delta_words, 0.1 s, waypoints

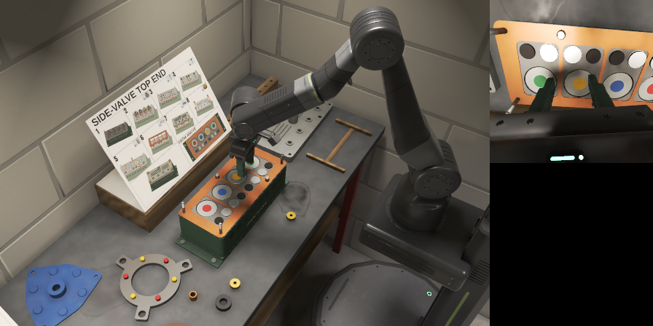R 6 997 965, 0 100 0, -42 0 -91, 50. Base. Camera 1149, 0 71 70, 100 0 0

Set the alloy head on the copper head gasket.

R right 25 up 1 away 36 ccw 9 B500500500
